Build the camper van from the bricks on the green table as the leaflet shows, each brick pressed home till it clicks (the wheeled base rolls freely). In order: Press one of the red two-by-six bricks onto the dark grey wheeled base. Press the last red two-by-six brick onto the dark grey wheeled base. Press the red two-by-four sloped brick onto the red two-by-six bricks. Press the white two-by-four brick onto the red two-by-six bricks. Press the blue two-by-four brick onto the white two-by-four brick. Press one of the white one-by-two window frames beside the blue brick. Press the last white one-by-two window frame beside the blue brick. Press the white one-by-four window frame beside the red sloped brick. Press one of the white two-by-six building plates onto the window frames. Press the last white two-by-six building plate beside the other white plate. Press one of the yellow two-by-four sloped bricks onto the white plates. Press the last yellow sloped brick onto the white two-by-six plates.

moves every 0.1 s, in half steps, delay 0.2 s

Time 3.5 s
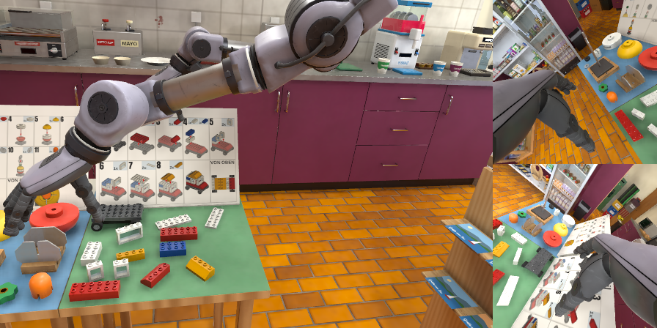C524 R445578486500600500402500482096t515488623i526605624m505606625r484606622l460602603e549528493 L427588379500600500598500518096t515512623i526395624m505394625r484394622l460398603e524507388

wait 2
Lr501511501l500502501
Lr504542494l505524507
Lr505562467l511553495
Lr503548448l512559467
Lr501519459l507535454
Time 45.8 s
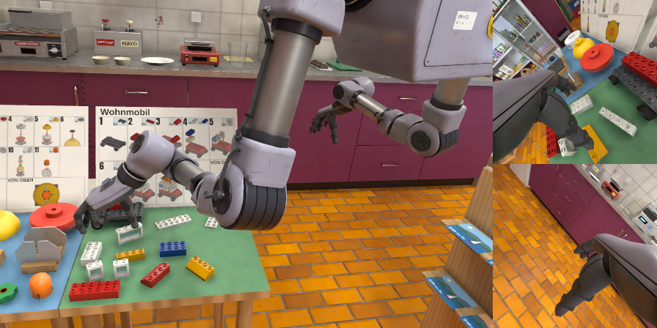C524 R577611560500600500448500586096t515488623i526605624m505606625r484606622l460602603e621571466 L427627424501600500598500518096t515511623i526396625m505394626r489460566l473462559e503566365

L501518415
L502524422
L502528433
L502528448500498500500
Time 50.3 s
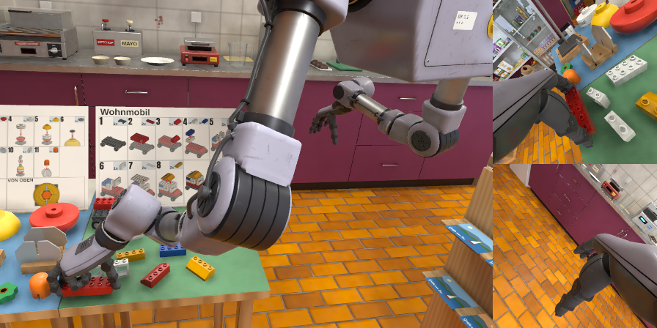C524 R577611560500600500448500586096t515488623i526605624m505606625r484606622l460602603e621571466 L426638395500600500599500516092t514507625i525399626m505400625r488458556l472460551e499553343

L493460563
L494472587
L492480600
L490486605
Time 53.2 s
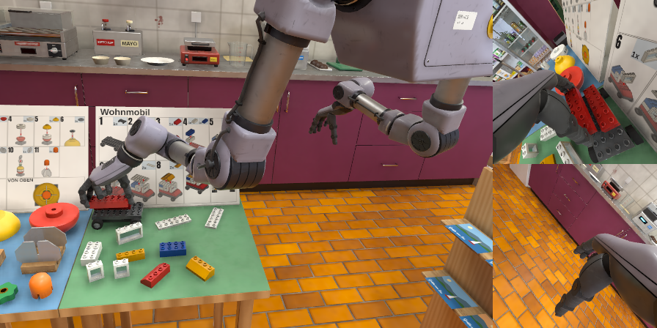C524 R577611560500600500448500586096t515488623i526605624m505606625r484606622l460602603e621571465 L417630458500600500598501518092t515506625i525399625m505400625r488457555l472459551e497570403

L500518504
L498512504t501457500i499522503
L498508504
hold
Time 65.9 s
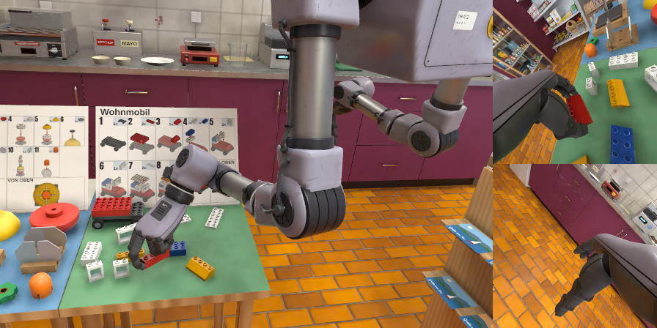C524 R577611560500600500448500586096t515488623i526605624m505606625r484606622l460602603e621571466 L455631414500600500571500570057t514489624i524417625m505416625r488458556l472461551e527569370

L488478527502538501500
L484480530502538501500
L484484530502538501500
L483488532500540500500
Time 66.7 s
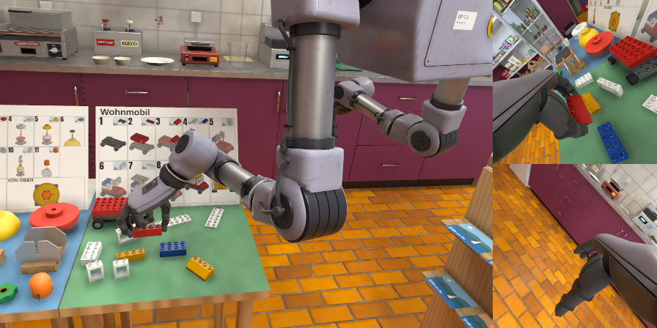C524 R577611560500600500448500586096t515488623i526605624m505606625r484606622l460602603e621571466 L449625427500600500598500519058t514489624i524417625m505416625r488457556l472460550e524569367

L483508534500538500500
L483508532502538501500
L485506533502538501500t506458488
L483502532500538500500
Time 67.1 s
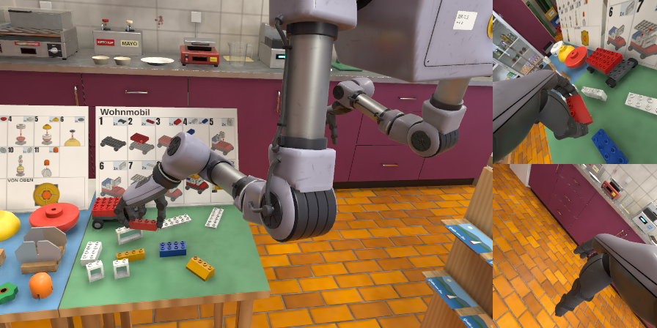C524 R577611560500600500448500586096t515488623i526605624m505606625r484606622l460602603e621571466 L445626434500600500599500489058t514489624i524417625m505416625r488457556l472460550e520569367

L483500534501538498500
L483498534503538499500
L483498532502540501500
L483498532500538500500
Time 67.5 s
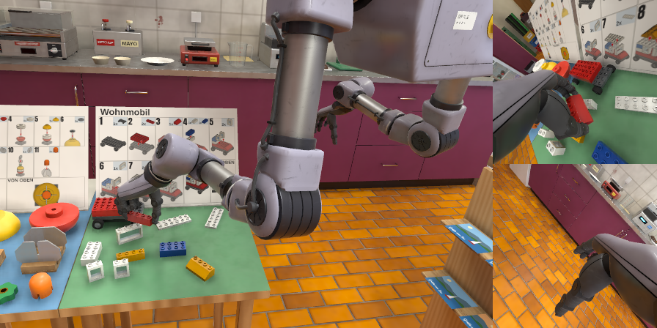C524 R577611560500600500448500586096t515488623i526605624m505606625r484606622l460602603e621571466 L442627441500600500592500460057t516488624i524416625m505416625r488457556l472460550e513569368

L484496535500538500500
L484496536500540500500
L483498534500540500500
L483498534502538501500
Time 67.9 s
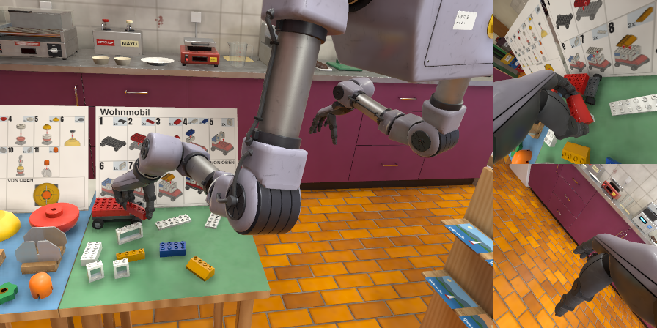C524 R577611560500600500448500586096t515488623i526605624m505606625r484606622l460602603e621571466 L438626449500600500576500436057t516488624i524416625m505416625r488457556l472460550e506568370

L483498534503538499500t503459489
L483498534501540498500
L483498532500538500500
L483500534500538500500
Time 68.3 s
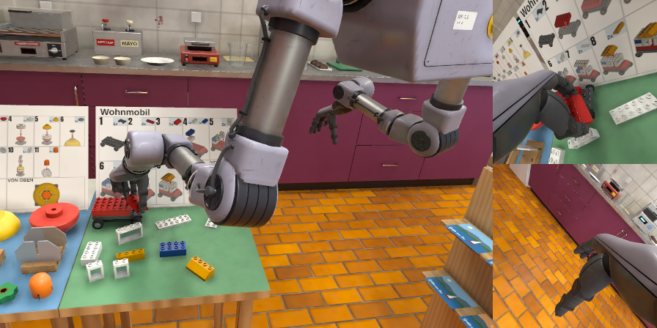C524 R577611560500600500448500586096t515488623i526605624m505606625r484606622l460602603e621571466 L434626456500600500554500416057t515488624i524416625m505416625r488457556l472460550e497567374

L483504532500538500500
L485510528500538500500
L490514522500532500500
L495510511500518500500
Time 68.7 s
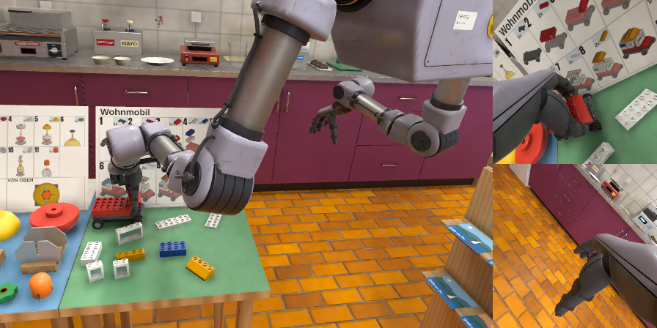C524 R577611560500600500448500586096t515488623i526605624m505606625r484606622l460602603e621571466 L431627463500600500528500404057t515488624i524416625m505416625r488457556l472460550e488566381

hold
L501500498500502500500
hold
L500500500
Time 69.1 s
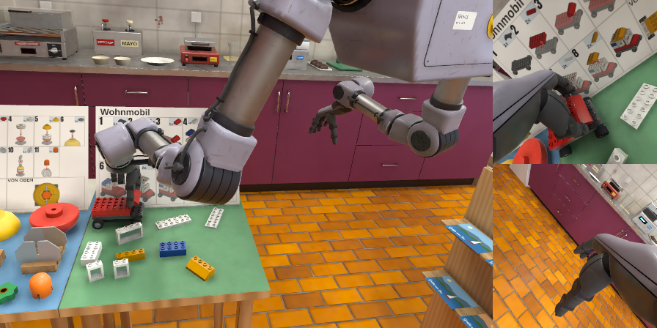C524 R577611560500600500448500586096t515488623i526605624m505606625r484606622l460602603e621571466 L430628465500600500516500401057t515488624i524416625m505416625r488457556l472460550e486566383

hold
hold
L512500503
L520500505
L516506503
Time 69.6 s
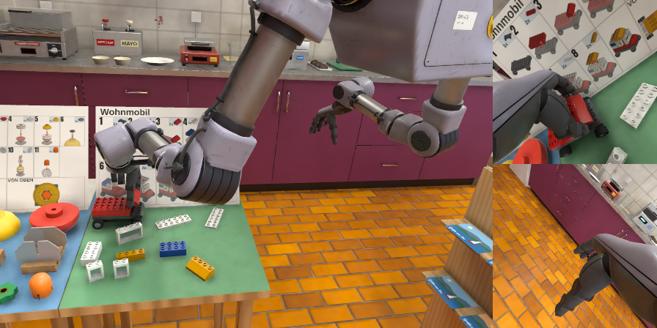C524 R577611560500600500448500586096t515488623i526605624m505606625r484606622l460602603e621571466 L430628465500600500516500401057t515488624i524416625m505416625r488457556l472460550e487566383

L505510502
L499512502
L499516502
L498518499
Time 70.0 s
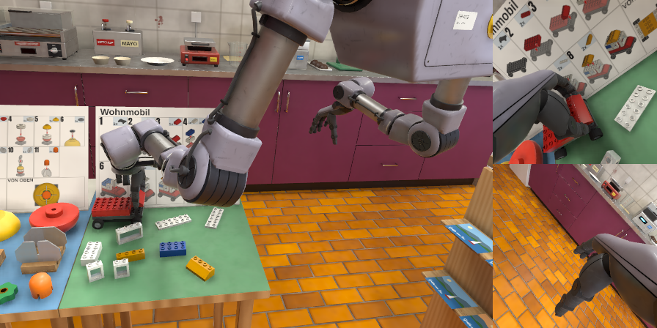C524 R577611560500600500448500586096t515488623i526605624m505606625r484606622l460602603e621571466 L433630466500600500516500401057t515488624i524416625m505416625r488457556l472460550e489567384

L496518498
L496514498
L496508498
L496504498
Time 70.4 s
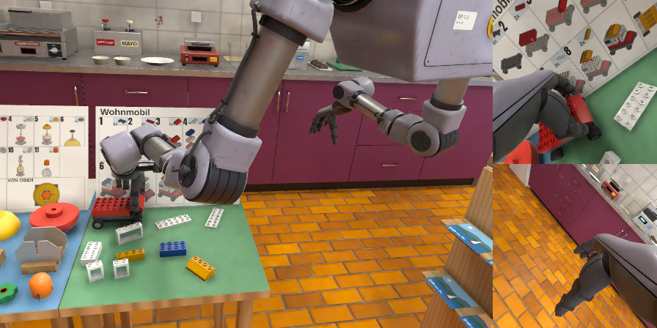C524 R577611560500600500448500586096t515488623i526605624m505606625r484606622l460602603e621571466 L432634466500600500516500401057t515488624i524416625m505416625r488457556l472460550e489567385

L497504501
L497502501
L500502500
L498504499
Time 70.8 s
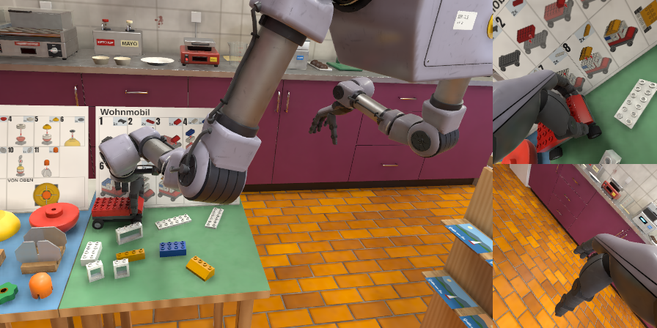C524 R577611560500600500448500586096t515488623i526605624m505606625r484606622l460602603e621571466 L432635466500600500516500401057t515488624i524416625m505416625r488457556l472460550e488567386

L500506500
L501502498
L502502496
hold
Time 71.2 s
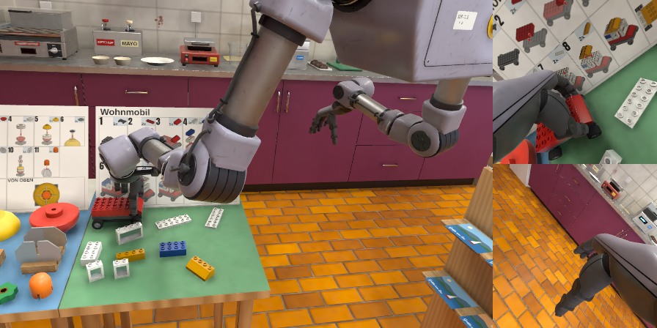C524 R577611560500600500448500586096t515488623i526605624m505606625r484606622l460602603e621571466 L431635466500600500516500401057t515489624i524416625m505416625r488457556l472460550e488567386

hold
L500502500
L499502506
hold
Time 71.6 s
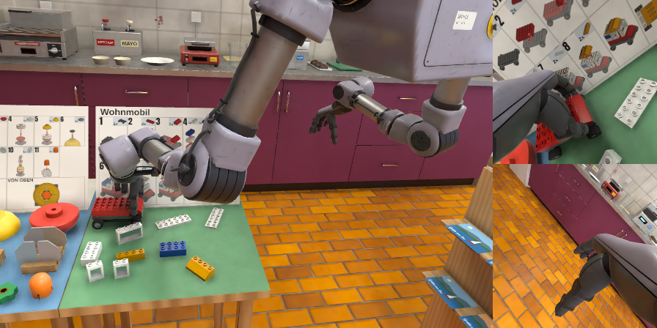C524 R577611560500600500448500586096t515488623i526605624m505606625r484606622l460602603e621571466 L431635466500600500516500401057t515488624i524416625m505416625r488457556l472460550e488567386

hold
L503502499
L502502495
L502506495
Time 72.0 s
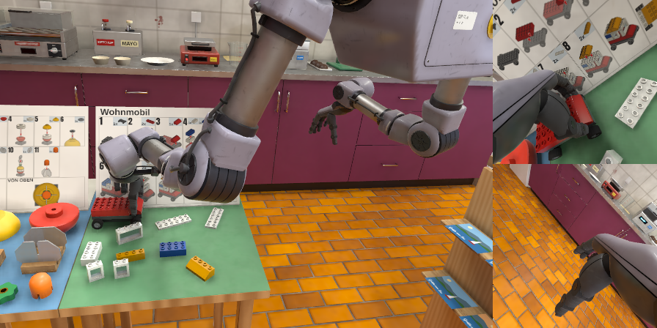C524 R577611560500600500448500586096t515488623i526605624m505606625r484606622l460602603e621571466 L431635466500600500516500401057t515489624i524417625m505417625r488457556l472460550e488567386

L503508497
L503508497499500497500
hold
L503508497
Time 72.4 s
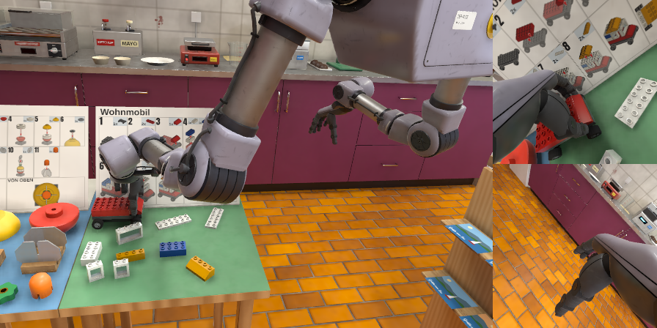C524 R577611560500600500448500586096t515488623i526605624m505606625r484606622l460602603e621571466 L431635466500600500516500401057t515488624i524416625m505416625r488457556l472460550e488567386

hold
hold
Lt504460490i498521497m500519496
L502506496t502480497i499510499m500510498
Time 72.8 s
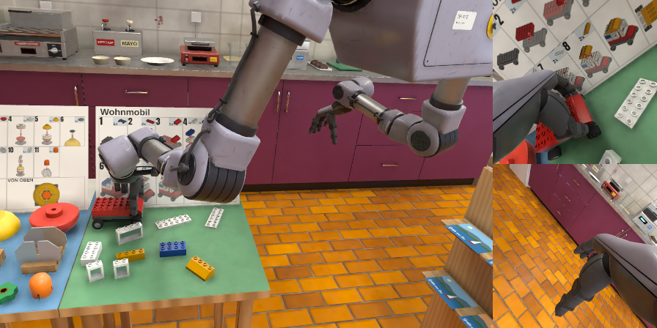C524 R577611560500600500448500586096t515488623i526605624m505606625r484606622l460602603e621571466 L431635466501600500516500401057t515488624i524416625m505416625r488457556l472460550e488567386

L501504498t500501500i500500501m500501500
L501502498500500500500i500499500m500499500
L500500500
Lt500499500
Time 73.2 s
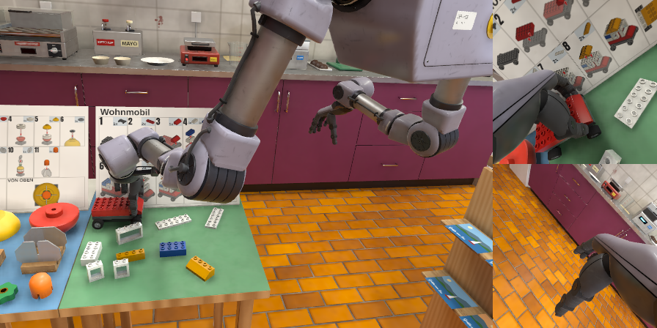C524 R577611560500600500448500586096t515488623i526605624m505606625r484606622l460602603e621572466 L431635466501600500516500401061t515490624i524415626m505415625r488457556l472460550e488567386

Lt500501500i500499500m500499500
Lt500505500i500495500m500495500r500500501l500500501
L500498500t500510499i501491500m500491500r500501505l500501504
L500486500t500506500i501494500m500494500r500503506l500501504
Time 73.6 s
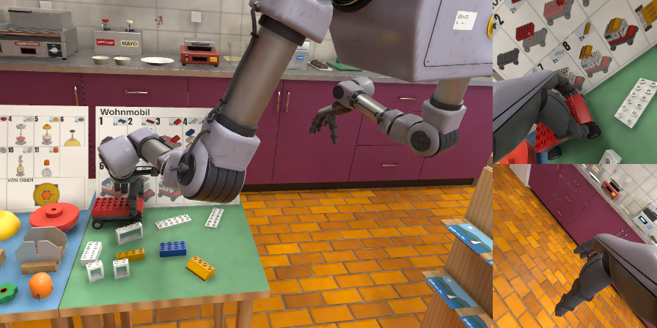C524 R577611560500600500448500586096t515488623i526605624m505606625r484606622l460602603e621571466 L431635466501600500516500401064t515492624i524413625m505413625r488457556l472460550e488567386

L500474500t500502500i500499500m500498500r500502507l500501505
L500472500t500498500i500502500m500502500r500501505l500501504
L500476500i500503500m500503500l500501504
L502486501m500503500r500500502
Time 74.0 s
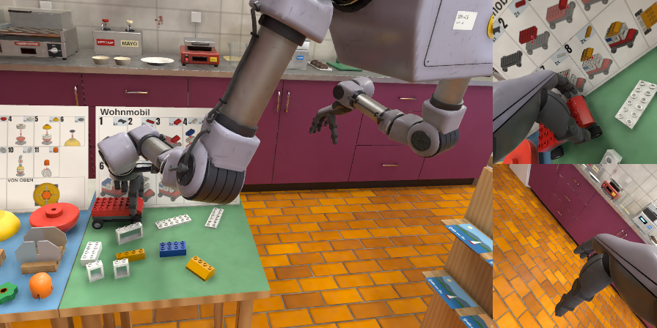C524 R577611560500600500448500586096t515488623i526605624m505606625r484606622l460602603e621571466 L431632466500600500516500401077t515498624i525407625m505407625r489460563l473461556e488566384

Li500502500
L500500500
hold
hold
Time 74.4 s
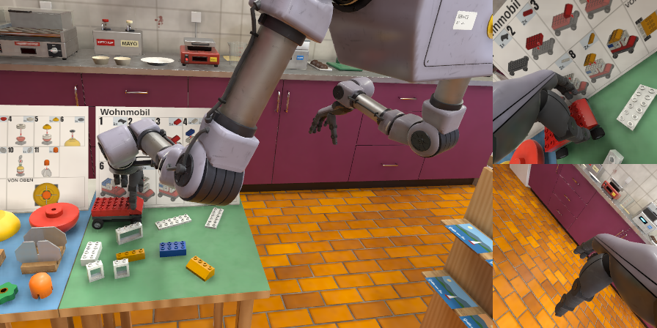C524 R577611560500600500448500586096t515488623i526605624m505606625r484606622l460602603e621571466 L431629466501600500516500401072t515497624i524410625m505410625r489460566l473462559e487566384

hold
L503500493499500502500t500497500i500502500m500502500
L506498487t500494500i500505500m500505500
L507500484t500494500i499508500m500508500
L507500485t500494500i500505500m500505500
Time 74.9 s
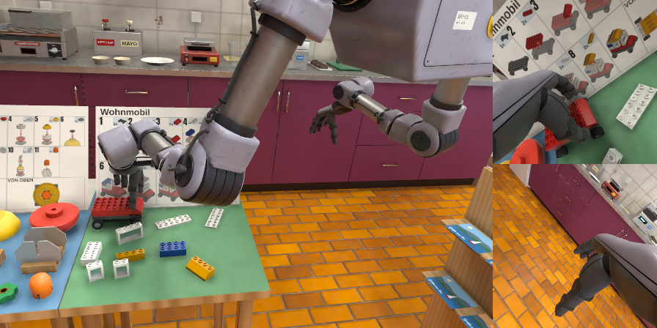C524 R577611560500600500448500586096t515488623i526605624m505606625r484606622l460602603e621571466 L432629464500600500516500401067t515494624i524412625m505412625r489460566l473462559e488566382

L507502485t500495500i500505500m500505500
L507500485t500496500i500502500m500502499
L507502485t501484499i499508500m500508499r500500498l500500499
L507502485t500498500i500502500m500502500r500500501l500500501
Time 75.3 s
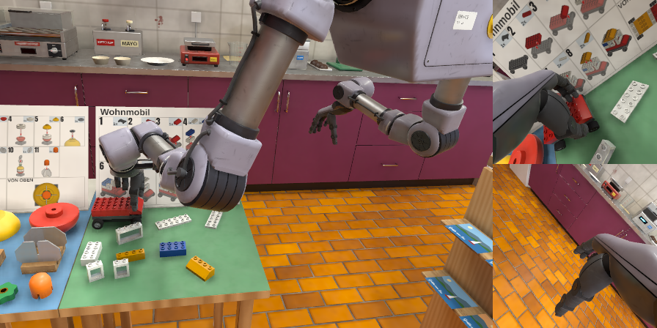C524 R577611560500600500448500586096t515488623i526605624m505606625r484606622l460602603e621571466 L434629461500600500516500401054t515487624i524419625m505419625r489460566l473462559e489566378

L507502490t500493500i500504500m500504500r500500499l500501500
L504502491t500506501i500498500m500498501r500500501l500500501
L502504495i500498500
L501508498
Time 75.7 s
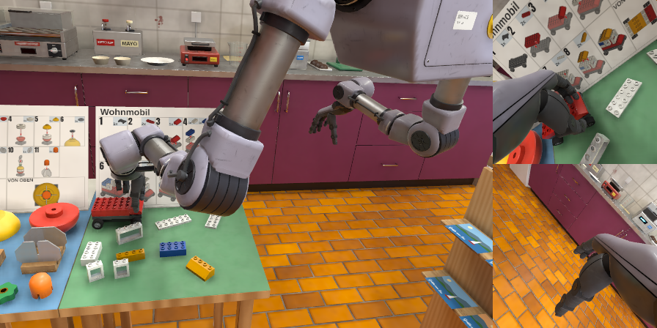C524 R577611560500600500448500586096t515488623i526605624m505606625r484606622l460602603e621571466 L435630459500600500516500401042t515480624i523423625m505423625r489460565l473462559e489565375

L500512500m500499500
L501512498
L504514495498500499500
L507518494495498498500m500497501
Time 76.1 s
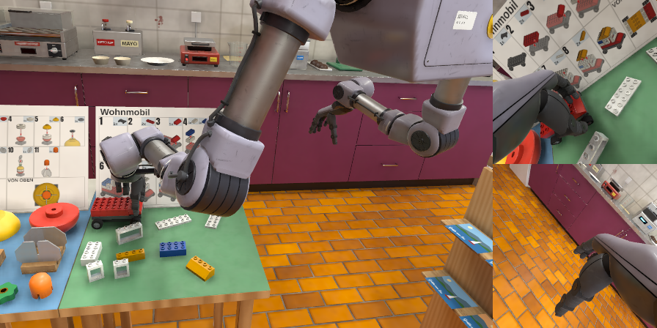C524 R577611560500600500448500586096t515488623i526605624m505606625r484606622l460602603e621571466 L434631458499600500516500401048t515485625i523421625m505423625r489460566l473462560e489565375

L509524491494498495500
L510530487494500495500m500496502
L512536483492500494500m500495503
L515538482490500493500m500494505
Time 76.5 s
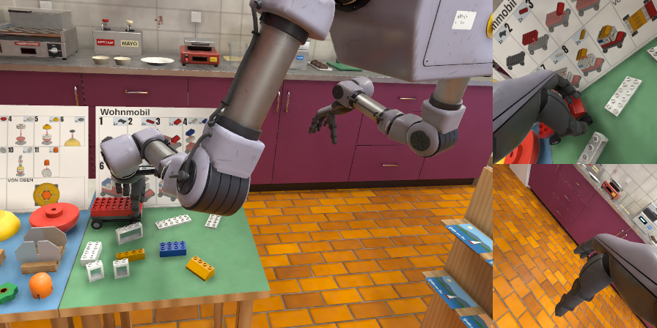C524 R577611560500600500448500586096t515488623i526605624m505606625r484606622l460602603e621571466 L435632458500600500516500401048t515485625i523421625m505423622r489460566l473462560e490566376

L515536481m500493506
Lm500493507
Lm500492507
Lm500492508
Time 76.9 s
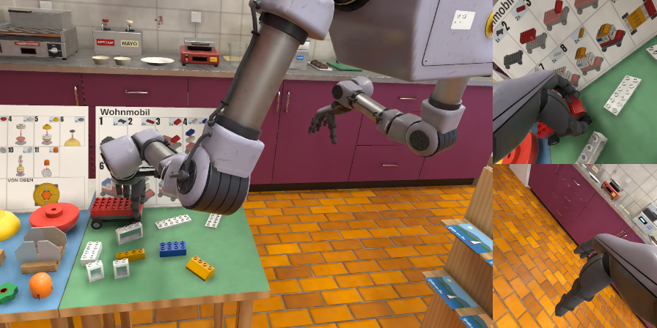C524 R576611560500600500448500586096t515488623i526605624m505606625r484606622l460602603e621571466 L435632459500600500516500401049t515485625i523421625m505423621r489460566l473462560e490566376

Lm500491508
hold
L515538481
L515538481
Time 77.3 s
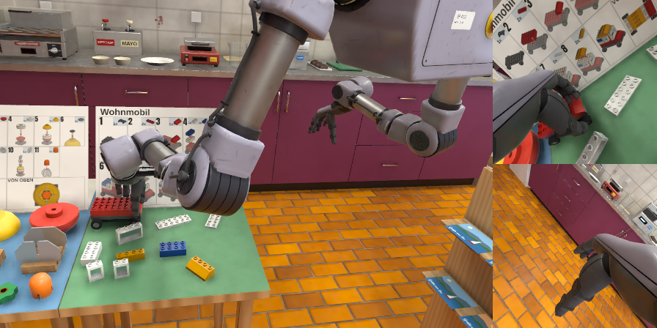C524 R576611560500600500448500586096t515488623i526605624m505606625r484606622l460602603e621571466 L435632459499600500516500401048t515485625i523421625m505423623r489460566l473462560e490566376

L514528484492498494500
L509516489494498495500m500489507
L504508495496500498500
L500504500498500499500m500490504
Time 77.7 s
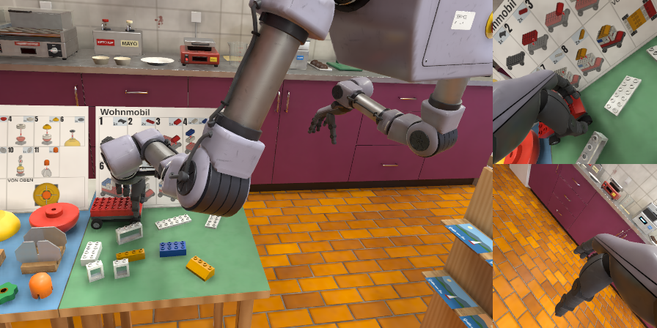C524 R577611560500600500448500586096t515488623i526605624m505606625r484606622l460602603e621572466 L435631458499600501516501401049t515485625i523421625m505422626r489460566l473462560e490566375

L500492500m500489502
L498478495
L485474476498502499500m500500498
L472484450m500507497
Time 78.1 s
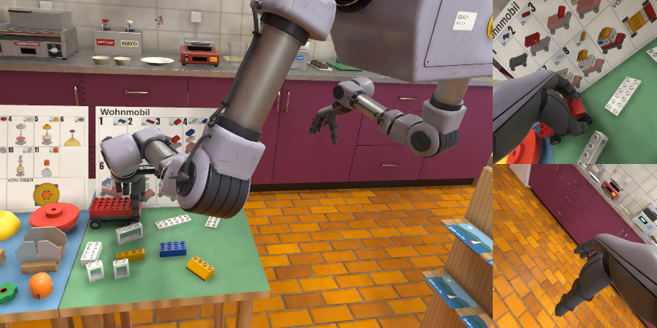C524 R577611560500600500448500586096t515488623i526605624m505606625r484606622l460602603e621572466 L435629458499600500516501401054t515485625i523421625m505413629r489460566l473462560e489565373

L460494429498502499500t500504500i500496500m500504497
L455502416t500507500i501493500m500497498
L450510412501502498500t500510500i501490500m500492499
L450520412500504500500t500510500i501491500m500491500
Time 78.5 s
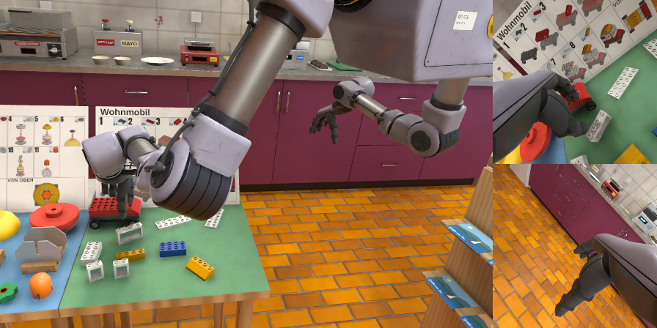C524 R577611560500600500448500586096t515488623i526605624m505606625r484606622l460602603e621571466 L427627444499600500515500401057t515489625i524417626m505417626r489460566l473462560e480556361

L457526421
L466528439500502500500
L478532457
L486530478
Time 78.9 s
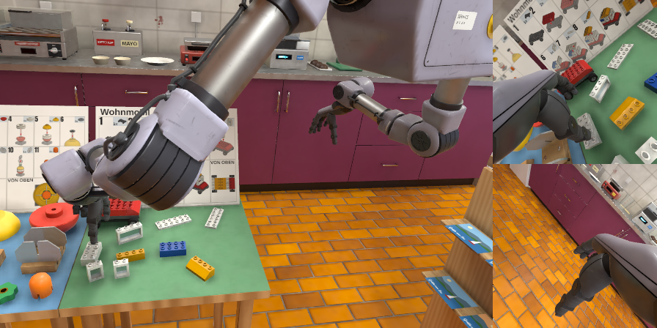C524 R577611560500600500448500586096t515488623i526605624m505606625r484606622l460602603e621571466 L418632427499600500513500401075t515498625i525408626m505408626r489460566l473462560e472547354

L495522491
hold
hold
L500500500
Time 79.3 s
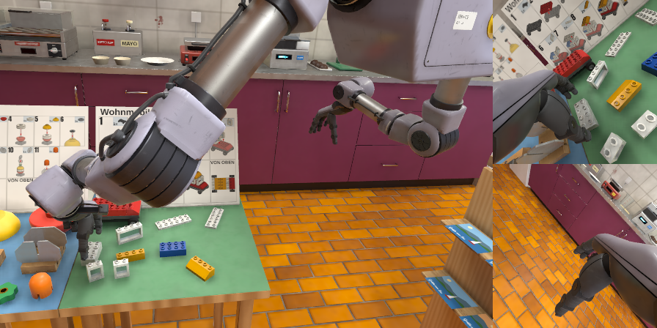C524 R577611560500600500448500586096t515488623i526605624m505606625r484606622l460602603e621571466 L416636424499600500513500401076t515499625i525408626m505408626r489460566l473462560e472548355

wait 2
L498516499501502498500
L497530501i500501500m500501500
L499534502t500497500i500504500m500504500
L502530501i500504500
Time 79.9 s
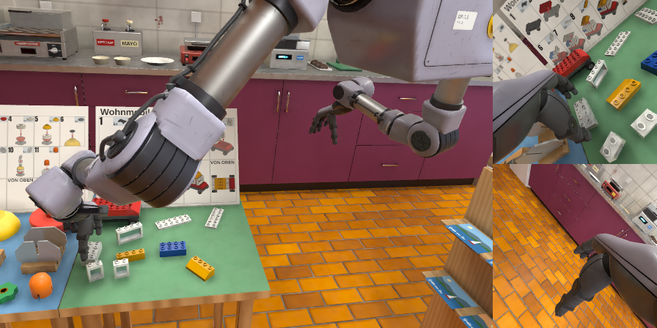C524 R577611560500600500448500586096t515488623i526605624m505606625r484606622l460602603e621571466 L416638424500600500512500401076t515499625i525408626m505408626r489460566l473462560e472550358

L501518498t500497500i500504500m500505500
Lt500497500i500505500m500505500
Lt500497500m500505500
Lt500497500i500505500m500505500
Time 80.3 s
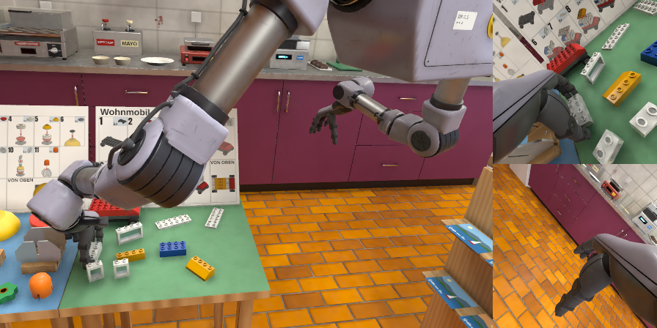C524 R577611560500600500448500586096t515488623i526605624m505606625r484606622l460602603e621571466 L416643424500600500512500401068t515496625i524413625m505413626r489460566l473462560e473552361

Lt500497500i500505500m500506500
L500500500t500502500i500505500m500502500
Lt500493500i500503500m500503499l500500499
Lt501475498i499509499m500510497r500500497l500500498
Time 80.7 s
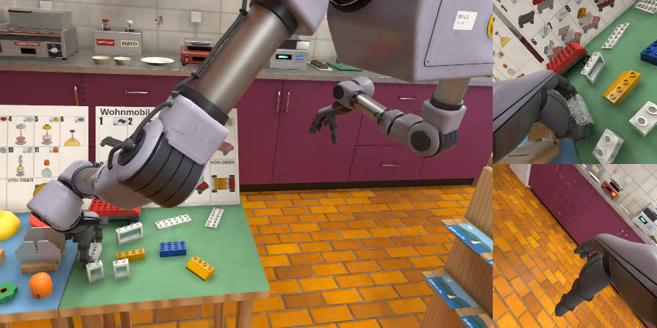C524 R577611560500600500448500586096t515488623i526605624m505606625r484606622l460602603e621571466 L416643424500600500512500401061t515494625i524418626m505418626r489460566l473462560e473552361

Lt503460493i499515498m500516495l500500497
Lt503459491i499518497m500519495r500500497
L500498500t503458490i498521496m500521494r500500497l500500498
L500484500r500500497l500500498
